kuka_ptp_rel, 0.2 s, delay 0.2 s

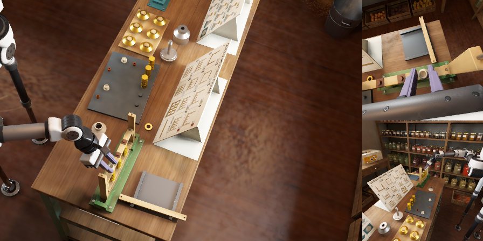R joints 86 99 -89 117 -102 58 37, 754 -206 980, 57 -1 -82, -1 -100 0, 24. Torso joints 640. Base. Camera 1015 -739 2404, -6 49 -87, 94 32 12

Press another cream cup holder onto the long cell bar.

PTP_REL {A1 0.85, A2 0.35, A3 0.60, A4 0.93, A5 0.50, A6 0.25, A7 0.06}
GRIP(30.6)
